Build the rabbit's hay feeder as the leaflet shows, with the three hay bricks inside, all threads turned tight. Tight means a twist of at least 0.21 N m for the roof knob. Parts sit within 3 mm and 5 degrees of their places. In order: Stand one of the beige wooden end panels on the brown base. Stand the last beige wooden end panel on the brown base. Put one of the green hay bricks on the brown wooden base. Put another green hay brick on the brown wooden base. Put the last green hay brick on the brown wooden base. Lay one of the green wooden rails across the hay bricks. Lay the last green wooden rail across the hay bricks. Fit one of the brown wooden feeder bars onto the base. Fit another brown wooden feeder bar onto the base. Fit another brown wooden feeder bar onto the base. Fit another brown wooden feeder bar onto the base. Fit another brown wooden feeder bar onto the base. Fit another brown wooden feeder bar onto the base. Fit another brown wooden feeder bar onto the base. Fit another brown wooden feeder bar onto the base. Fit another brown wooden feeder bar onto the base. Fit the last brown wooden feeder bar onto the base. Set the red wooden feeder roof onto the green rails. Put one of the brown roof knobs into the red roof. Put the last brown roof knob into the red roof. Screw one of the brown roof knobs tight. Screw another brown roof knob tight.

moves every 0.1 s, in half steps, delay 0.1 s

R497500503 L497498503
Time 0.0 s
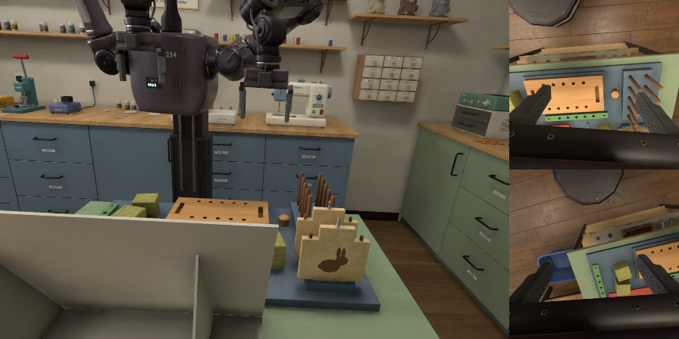C519 R419512476500600500598500482110e352428521 L508532452500600500598500482110e538450520

B501503501
B502511504
R501498501 B504521509
L508502500 B506531513
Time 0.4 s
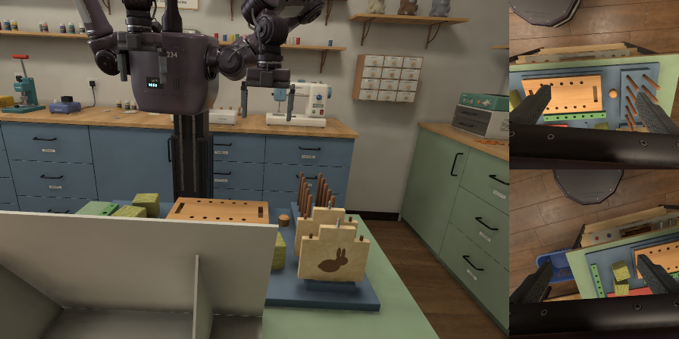C519 R421512475501600500599500483110e354428520 L510531452500600500599500483110e540450520

B508539516
B510546518
B510550520
B510552521
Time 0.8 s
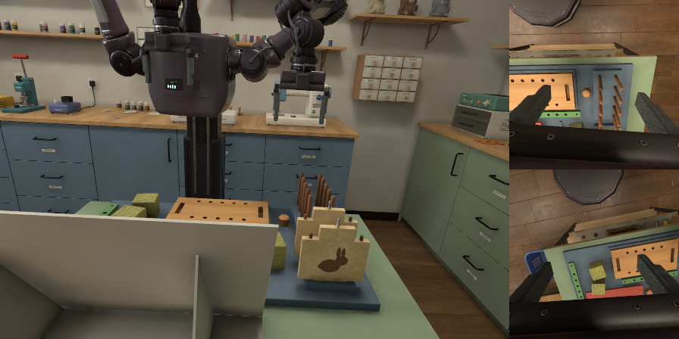C519 R444512467500600500599500488110e372428510 L534532449500600500599500488110e557450519

B510552522
B510549521
B509545519
B508539516
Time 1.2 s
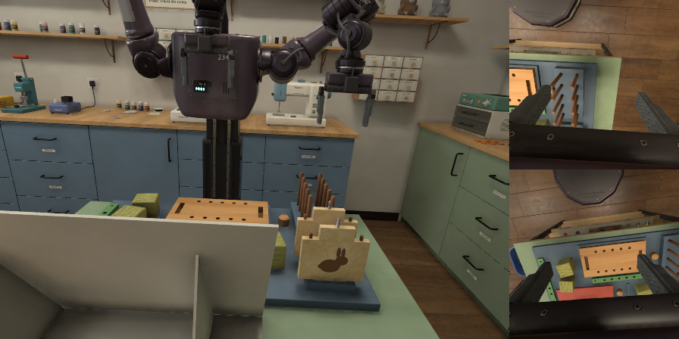C519 R471512460500600500600500495110e396428498 L563532449499600500600501495110e581450520

B506531512
B504521508
B502511505
hold
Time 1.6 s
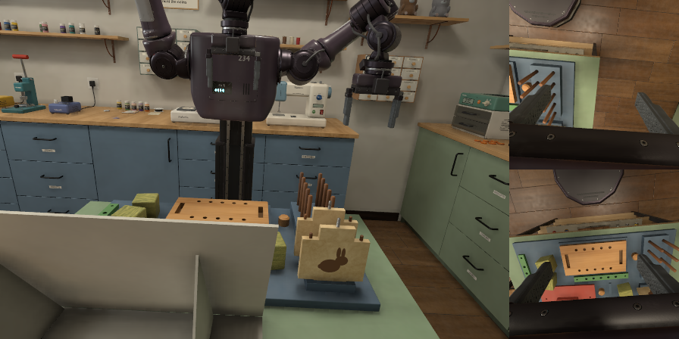C519 R486512457500600500600500498110e412428492 L578532449499600500600501498110e595450521

hold
hold
hold
hold
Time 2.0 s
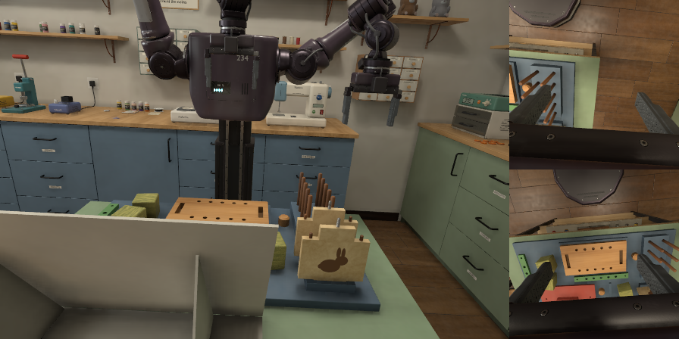C519 R485512458500600500600500498110e413428492 L577531449500600500600500498110e596450521

hold
hold
hold
hold
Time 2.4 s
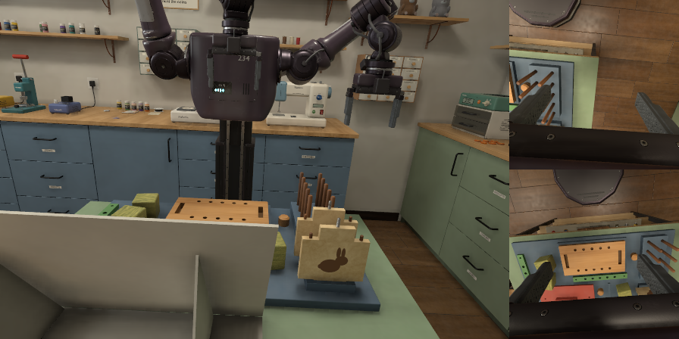C519 R486512457500600500600500498110e413428491 L578532449499600500600501498110e596450521

hold
hold
L501500501499500501500
L501500501498500504500
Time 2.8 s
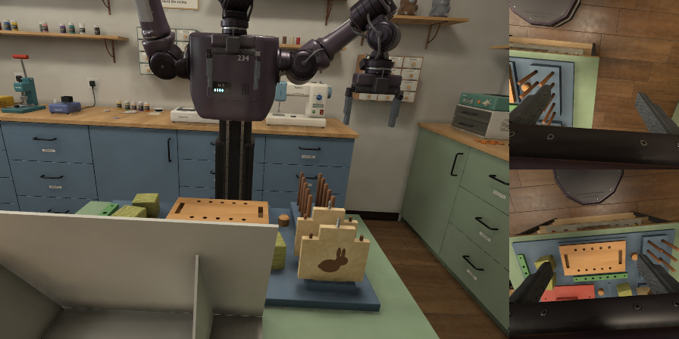C519 R486512457500600500600500498110e413428491 L578532449499600500600501498110e596450521

L501498501497502506500
L501500499495502507500
L503502497494502508500
L504504496494504511500e519530509
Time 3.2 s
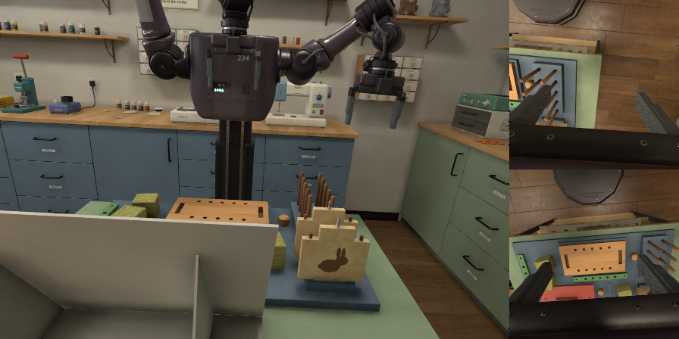C519 R486512458500600500600500498110e413428491 L579532448494600497600506497110e598452523

L504504496494504514500
L503506494492504515500e524540511
L498508491489508515500
L495512488489510518500e525548510
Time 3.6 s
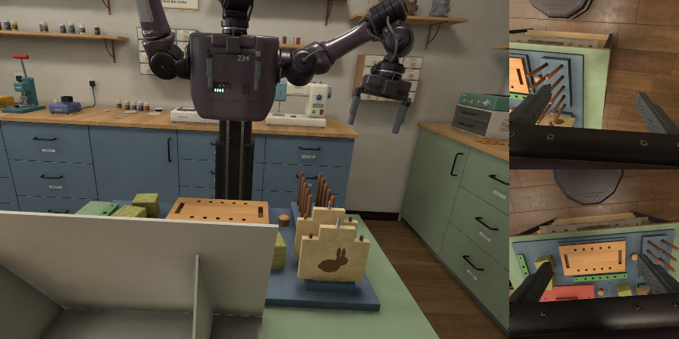C519 R486512457500600500600500498110e413428491 L580534447483598492598516493110e602460526

L492514486488512519500e528558504
L487516482486514521500e526562498
L481518479486518521500e523562493
L476518476485520519500e520562487
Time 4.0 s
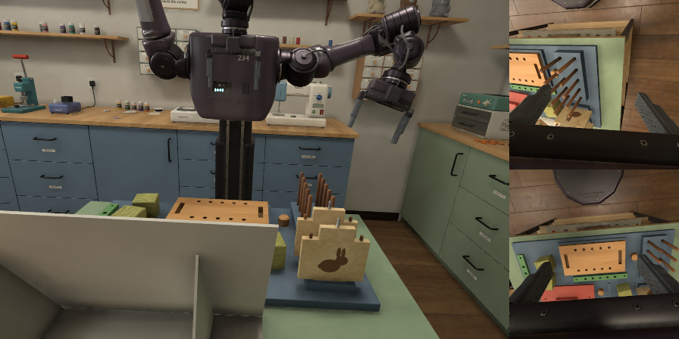C519 R486512458500600500600500498110e413428491 L578538442467593485593530480110e608472528

L467518473484522518500e518566475
L457518468484526518500e517562468
L452516465482530516500e512556459
L446514462482532513500e511554450
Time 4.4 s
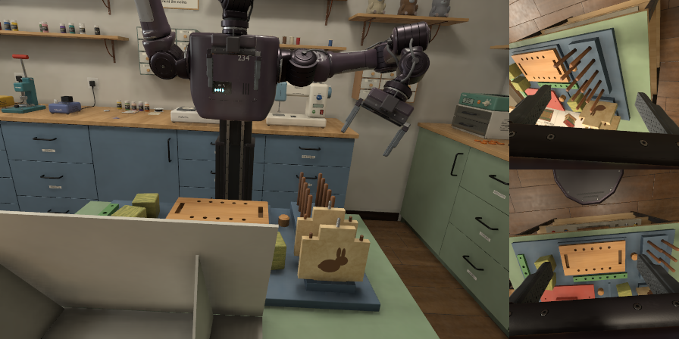C519 R486512458500600500600500498110e413428491 L570542435451585483582539459110e612485523

L441510462483534511500e507548439
L437506460480536508500
L434504463480538505500
L432502464480540502500e492522429
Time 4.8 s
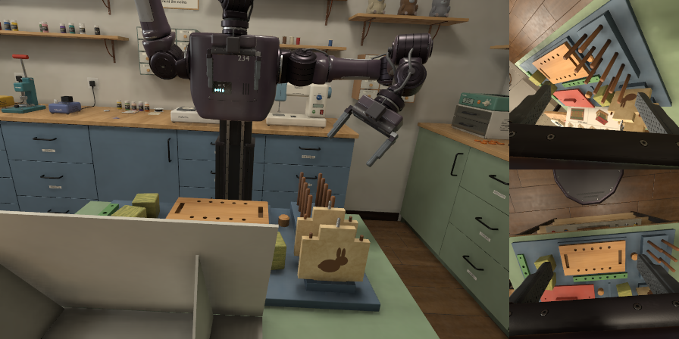C519 R486512457500600500600500498110e413428491 L557544426440579486564537433110e613496511

Re504498496 L434498466480540499500e488504427
L439496469482540495500e482492427
L443494473482538489500e479482430
L450494478482538486500e477474434
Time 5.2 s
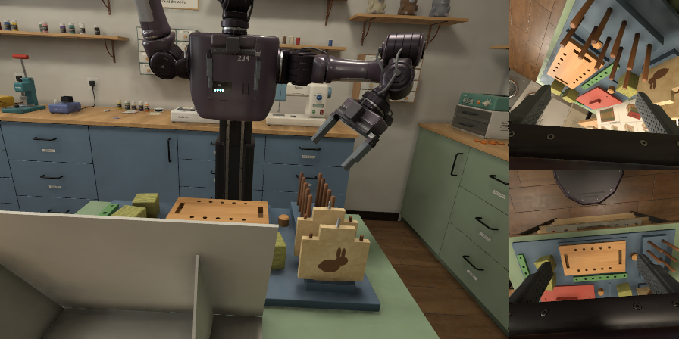C519 R486513457500600500600500498110e413428491 L543545418438579495540525412110e610497495

L460494483485536484500e473464438
L470496485488532481500e470456443
L481496488490528480500e468448453
L492496491493524477500e469448460
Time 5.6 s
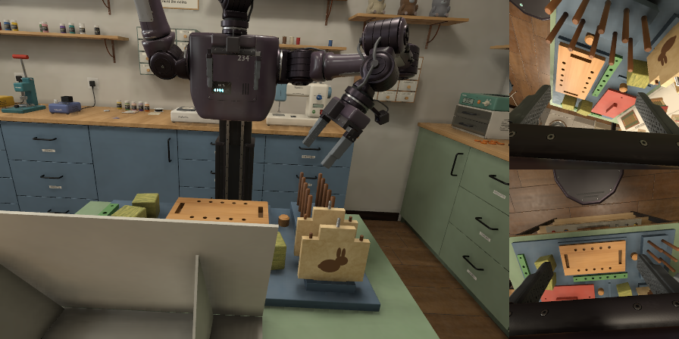C519 R486512457500600500600500498110e413428491 L536544414449586501517511402110e605490482

L503494494494522476500e467444467
L513494493495518474500e467444473
L522490494494514473500e468446480
L527488494495510474500e469446487
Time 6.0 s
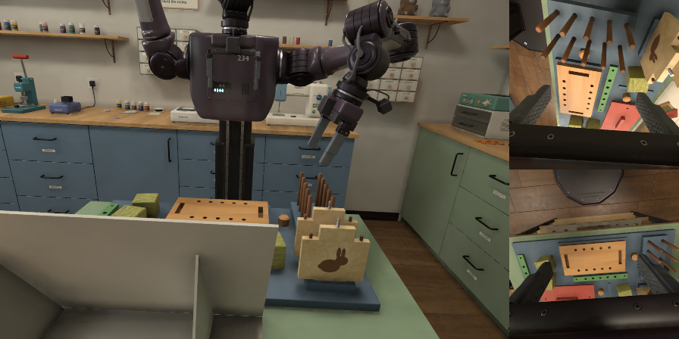C519 R486512457500600500600500498110e413428492 L538543412466594504503505400110e598477475

L533484494497508476500e469450490
L536482494497506476500e471452494
L534480496495504477500e472454499
L534478496497502481500e474460502
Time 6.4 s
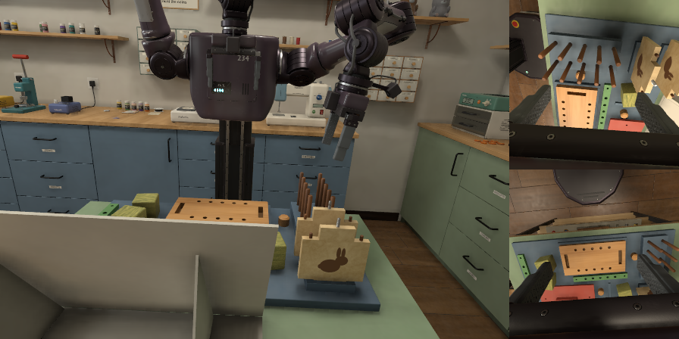C519 R486512457500600500600500498110e413428491 L546540410484599503498502400110e592466474

L533480497498500483500e477466502
L528482498496500484500e480472499
L521484500498500489500e484478501
L514486501500500492500e486484499
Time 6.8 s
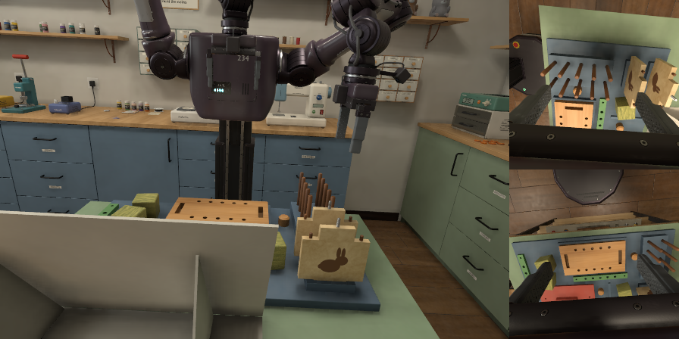C519 R486512457500600500600500498110e413428491 L553536409496600500497500400110e588458475

L508490500499500493500e490490498
L504496502e494496497
hold
hold
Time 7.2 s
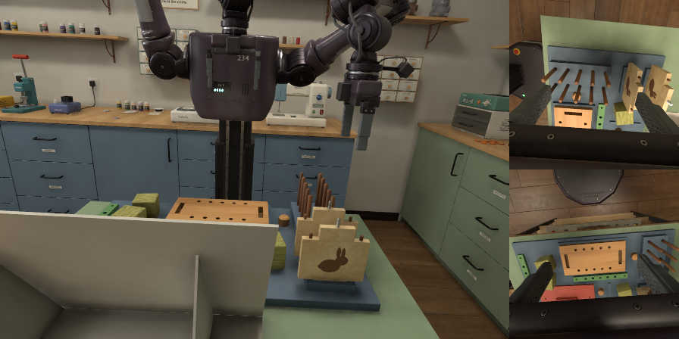C519 R486512457500600500600500498110e413428491 L555534409500600500498500400110e586456475

hold
hold
L497496503
L494496505
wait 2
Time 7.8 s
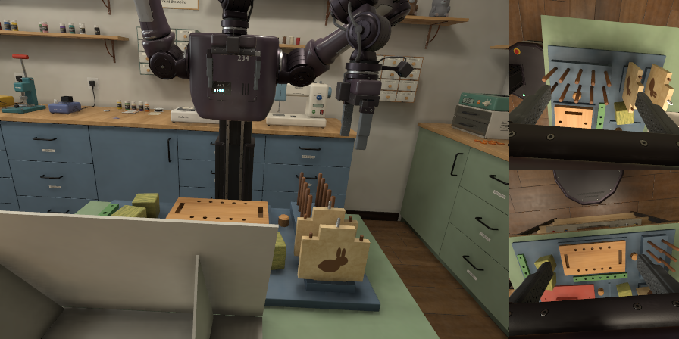C519 R486512457500600500600500498110e413428491 L554534409500600500498500400110e586456476

hold
R478508493500508500500 L489506488500500500460
R457518483500518500500 L479518471500500500460
R435526470500528500500 L468530453500500500460
R418532461500534500500 L463538442
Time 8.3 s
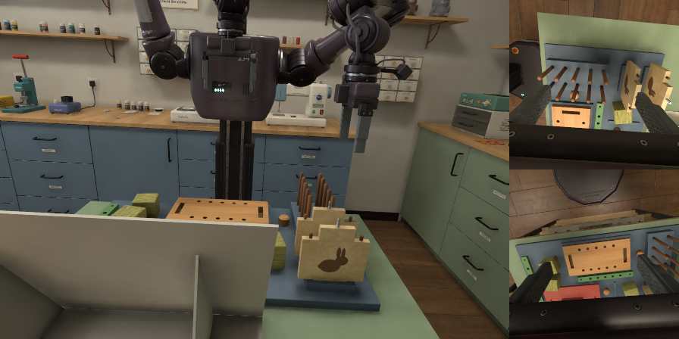C519 R482514456500600500600500492110e410429491 L553536406500600500498500400110e584456472

R413534461499536499500e444528478 L462544437
R414534462499536499500e442534475 L460546436499500501460
R414536462499538501500e445540472 L463546442499500501460
R412536464499538501500e449538479 L468542450497500500464
